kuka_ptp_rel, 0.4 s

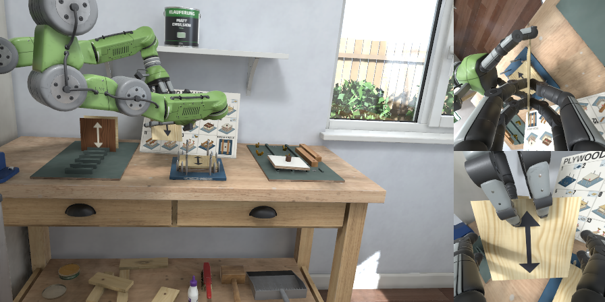R joints 29 -8 76 20 108 -119 49, 562 -205 1061, 34 86 -38, 88 -44 -19, 126, tips 18 -88 138, 18 87 137, -18 87 138, -18 -88 137. L joints -30 47 40 18 63 -121 -36, 578 -194 1115, -9 -37 -92, 34 86 -38, 0, tips 19 5 145, 18 -7 146, -18 -6 146, -18 6 146. Torso joints 807. Base. Camera -593 -786 1323, 92 27 -27, 30 -95 6

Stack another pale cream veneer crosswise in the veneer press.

R: PTP_REL {A1 0.18, A2 0.35, A3 -0.27, A4 -0.51, A5 1.51, A6 -0.78, A7 -0.24}
R: SET_thumb({thumb_x 0.0, thumb_y 14.3, thumb_z 9.0})
R: SET_index({index_x 0.0, index_y -10.3, index_z 7.5})
R: SET_middle({middle_x 0.0, middle_y -10.6, middle_z 7.5})
R: SET_ring({ring_x 0.0, ring_y 10.3, ring_z 7.4})
L: PTP_REL {A1 0.01, A2 -0.12, A3 0.15, A4 0.02, A5 0.04, A6 -0.06, A7 0.04}
